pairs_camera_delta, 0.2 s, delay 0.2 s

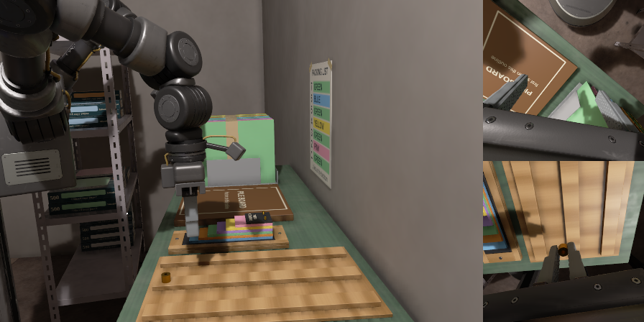R -86 116 681, 4 98 19, 18 18 -97, 15. L -171 -74 1181, 4 98 20, -45 -16 88, 110. Base. Camera 349, -4 -98 -20

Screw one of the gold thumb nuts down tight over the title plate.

R: position x=+33 y=-17 z=+44 rotation rx=-1.1 ry=-38.1 rz=-7.4 grip=-15 | L: position x=+1 y=+0 z=+0 | base forward=+0 left=+0 turn_left=+0.0
